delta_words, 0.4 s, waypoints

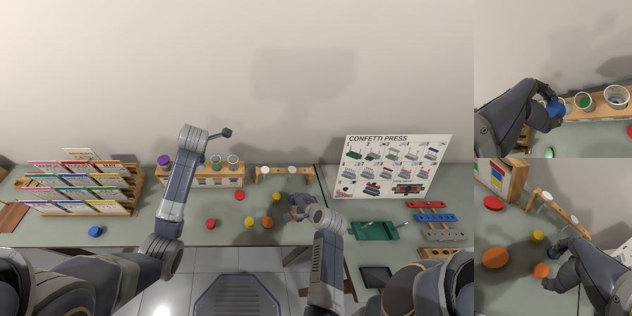R 236 718 289, -1 100 0, -1 0 100, 50, tips 15 14 124, 24 80 126, 7 79 125, -10 40 66, -22 39 59. L -141 557 442, 0 100 -1, 37 -1 -93, 31, tips 15 -23 124, 24 -68 125, 6 -69 126, -10 -42 56, -22 -42 51. Base. Head 0 52. Camera 1588, 0 79 61, 100 0 0

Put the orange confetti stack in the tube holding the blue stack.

R right 0t499500500i500501500m500500500r500500500l500500500 L left 19 up 9 away 24 ccw 1 close 15t501485497i499507499m500507498r500500501l501501501 B500500500 E500500
